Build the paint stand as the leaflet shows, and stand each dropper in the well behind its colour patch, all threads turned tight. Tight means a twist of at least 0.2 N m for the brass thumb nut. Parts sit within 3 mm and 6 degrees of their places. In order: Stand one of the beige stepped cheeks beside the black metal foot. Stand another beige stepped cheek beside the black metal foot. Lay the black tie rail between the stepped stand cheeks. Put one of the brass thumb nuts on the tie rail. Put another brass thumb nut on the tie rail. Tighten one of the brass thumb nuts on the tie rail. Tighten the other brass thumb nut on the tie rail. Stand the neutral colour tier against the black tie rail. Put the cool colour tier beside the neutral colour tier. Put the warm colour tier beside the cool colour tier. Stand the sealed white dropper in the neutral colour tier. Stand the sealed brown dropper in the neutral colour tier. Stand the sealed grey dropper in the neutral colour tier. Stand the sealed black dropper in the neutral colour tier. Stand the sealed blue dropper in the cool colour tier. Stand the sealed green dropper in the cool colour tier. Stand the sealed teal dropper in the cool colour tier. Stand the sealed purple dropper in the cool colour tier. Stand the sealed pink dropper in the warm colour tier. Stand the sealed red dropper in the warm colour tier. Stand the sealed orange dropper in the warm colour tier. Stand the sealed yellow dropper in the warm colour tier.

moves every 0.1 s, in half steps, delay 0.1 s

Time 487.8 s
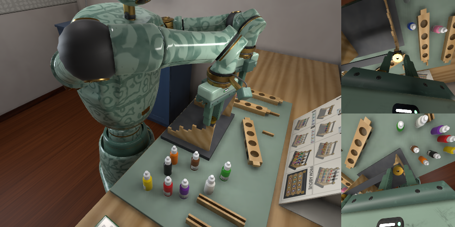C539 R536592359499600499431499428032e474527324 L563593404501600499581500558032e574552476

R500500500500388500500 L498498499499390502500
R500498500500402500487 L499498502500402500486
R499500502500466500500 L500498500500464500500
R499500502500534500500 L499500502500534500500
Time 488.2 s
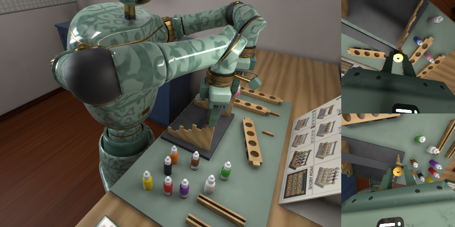C539 R536592359500600499496499400025e475536320 L563593404501600500523500597024e573543477

R499500502500570500500 L499500502500572500500
R497500501500572500500 L499500502501574498500
R497500501500546500491 L499500502501548498490
R497500501500518500500 L499500502500518500500
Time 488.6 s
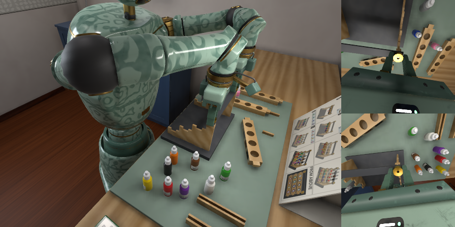C539 R536592359500600499454499411023e474532322 L563593404501600499563500578025e574547476

hold
hold
R497500501500540500500 L499500502500540500500
R497500501500572500500 L499500502503572499500
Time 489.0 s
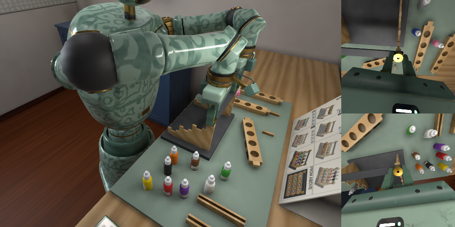C539 R536592359500600499451499413023e474531322 L563593404501600499565501576025e574548476

R497500501499558502500 L499500502501556498500
R497500501499524502500 L499500502500522500500
hold
hold
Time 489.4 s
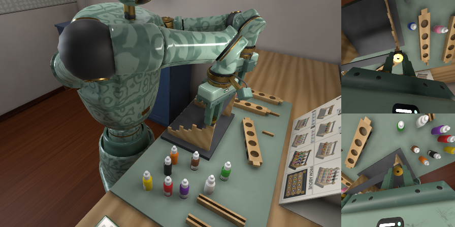C539 R536592359499600500425499434024e474527324 L563593404500600498587501550024e574552476

R498500499500502500512 L499500502500502500513
hold
hold
hold
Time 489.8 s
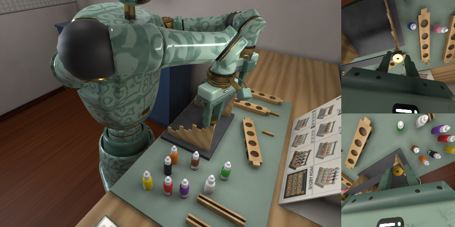C539 R536592359499600500424499435036e473527324 L563593404500600498587501549036e575552476

R499496502 L500494500
R503478503500490500500 L505474506500494500500
R510462503500478500500 L511454512500484500500
R517468505498456499500 L527460529501462498500
R523484507501436498500 L543480545502440501500
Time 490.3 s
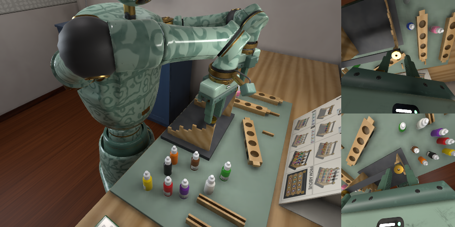C539 R537588359499600500429499430036e474526325 L565589405500600498585501553036e574549477

R529496509501426498500 L553502552501430503500
R529500509500424500500 L553516552500428500500
R528502511500426500500 L551530551500430500500
R526504510501426498500 L549538551500432500500
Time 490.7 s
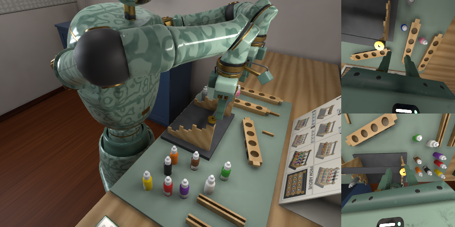C539 R542587361500600500472500404036e479531326 L575588415500600500551500586036e574545487

R527506508501426498500 L552542550502432501500
R527508506500426500500 L552540550502432501500
R529508509500426500500 L550540549500432500500
R528508511501426498500 L549542551500432500500
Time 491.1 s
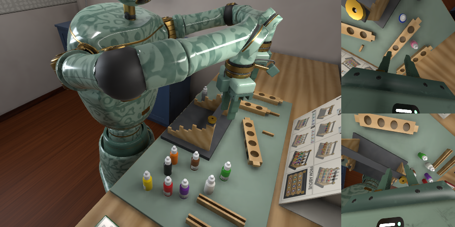C539 R548588363500600500525500403036e485539327 L586597425500600501503499600036e573548497

R526510510501424498500 L551542551500432500500
R527514508500426500500 L550542549500432500500
R527520508500426500500 L550544549500432500500
R527526508501428498500e525554514 L548546546498434499500
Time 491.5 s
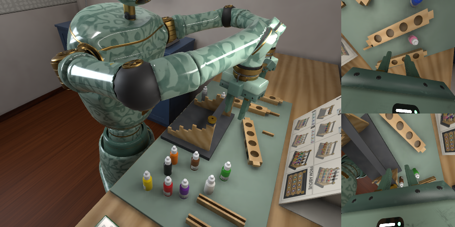C539 R553590364500600501567501426036e491546330 L595604434499600501461499592036e573552504

R527530508501428498500 L543544543499442497500
R527532508499428497500 L535538536501452498500
R527530508499428497500 L524532524500468500500
R527530508499428497500 L513524512500482500500
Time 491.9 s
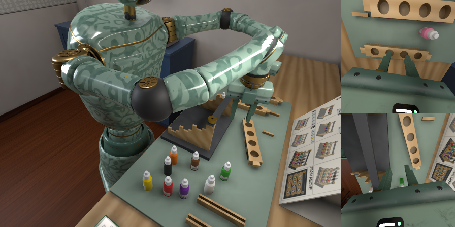C539 R560596366500600502597501476036e496557334 L606615444499600500422499563036e572556509

R527530508498428499500 L503514505
R525530508498428499500 L499504502501498498500
R525530508501426498500
R527530508501428498500
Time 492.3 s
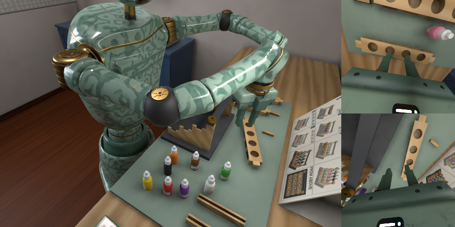C539 R566603368499600501596501528036e501565340 L608619446499600500417499556036e572557509

R527532508499428497500
R527530508499428497500
R527530508499426497500
R527530508499428497500
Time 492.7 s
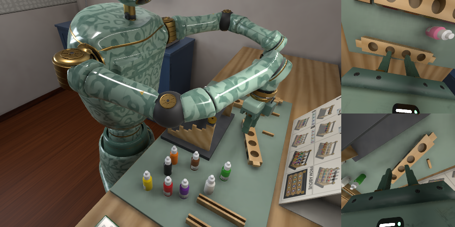C539 R571610369499600501569500572036e505573348 L608619446500600500417500556036e572557509

R525528508499436497500
R521524507499446497500
R515518505499462497500
R510512503499476497500
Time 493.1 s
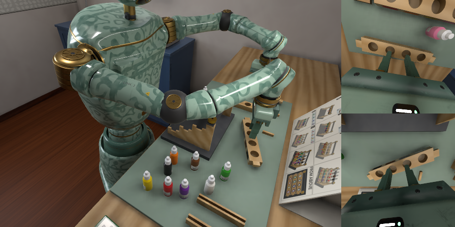C539 R576616371499600501533499595036e507577356 L608619446500600500417500556036e572557509

R504506501
hold
hold
hold
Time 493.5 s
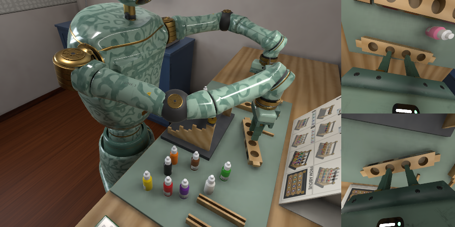C539 R578618371500600501518500598036e508578357 L608619446500600500417500556036e572557509

hold
hold
L498498499
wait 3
R497508501 L498506499497502501500
R496516501 L497516497
R496526501 L497528497
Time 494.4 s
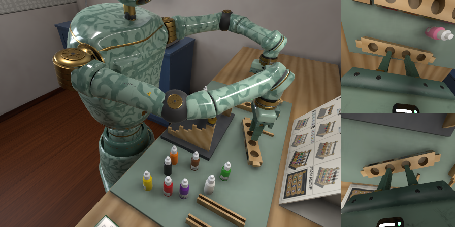C539 R578618371500600500518500598036e508578357 L608619446500600500417500556036e572558509

R498530499 L498532499e501506498
R500526500 L498526499
R499516502 L500516500
R497510503
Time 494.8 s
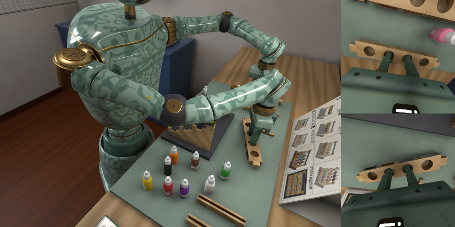C539 R577624371500600500518500598036e507581357 L607625445499600499417500556036e572559509

hold
L500500500
R497508501501498503500
hold
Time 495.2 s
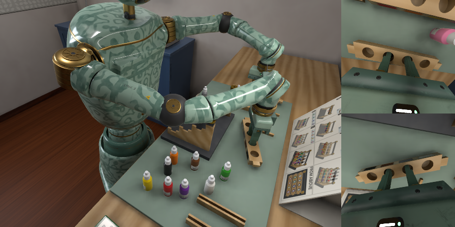C539 R577625371500600500518500598036e507581357 L607626445499600499417500556036e572560509

hold
hold
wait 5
Re501486490
Re500470481
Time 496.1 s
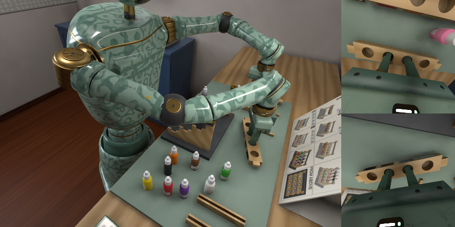C539 R577625372500600501517499598036e507581358 L607626446499600499417500556036e572560509

R499500496e501460477 L503498499
Re501460484
Re502460488
R497500501e503458490
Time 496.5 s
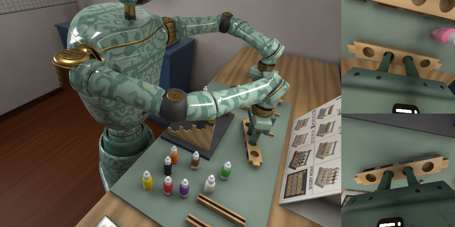C539 R577626371500600500518500598036e507575354 L608626446499600499417500556036e572560509

Re503458497
R498500499501500503500e501460503
R497500501e504452508
Re501464504
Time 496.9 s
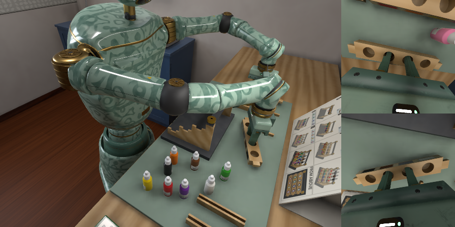C539 R577626371499600501518500598036e507567353 L608626445499600499417500556036e572560509

hold
L498500499
hold
hold
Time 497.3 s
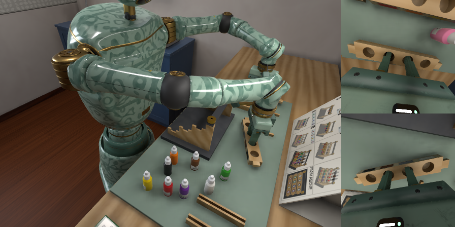C539 R577626371499600501518499598036e508562353 L608626445499600499417500556036e572560509

R498500499500500500464 L499500502500500500464
hold
hold
L498500499
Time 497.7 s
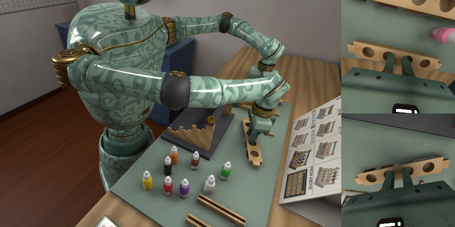C539 R577626371499600501518499598020e508563353 L608626446499600499417500556020e572560509

R500496500 L498498499
R497480501500502500500 L492490504
R493458502500506500500 L485482508
R482434505498512499500 L477474512500502500500
R472420508498518499500 L472472514
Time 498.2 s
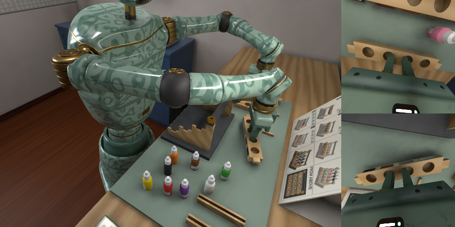C539 R576620372499600501521500598020e507560352 L606624447499600499418500557020e572559510

R460406513500526500500e475426471 L466472517500504500500
R453394515502532501500e468414473 L460470521
R449388516499534502500e465412483 L452466525500504500500
R447392517499536502500e466416489 L447464528500504500500
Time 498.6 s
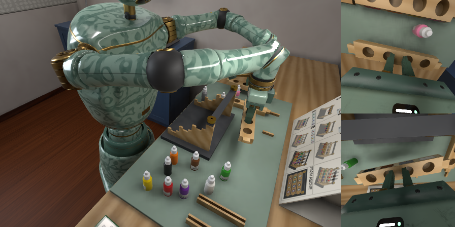C539 R568600374500600500539499592020e502546346 L599618450500600499419500558020e569557516

R439406521499544502500e457416491 L446464527500504500500
R427424526501552503500 L445462529501504503500
R411454529501562503500 L443460528501504503500
R400482532499568502500 L443464528502506501500
